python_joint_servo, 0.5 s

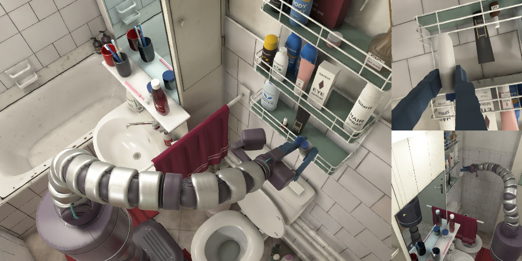R joints 18 9 25 14 20 15 -72, 667 -442 338, 93 -4 -36, 5 100 2, 29. Torso joints 480. Camera 154 -652 1269, 28 43 -86, 76 -64 -7
arm.servo_j([0.316, 0.161, 0.444, 0.243, 0.356, 0.255, -1.258])
arm.gripper.move(0.029)
torso.move(0.480)

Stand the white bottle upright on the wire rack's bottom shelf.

arm.servo_j([0.129, 0.223, 0.500, 0.172, 0.543, 0.277, -1.387])
arm.gripper.move(0.000)
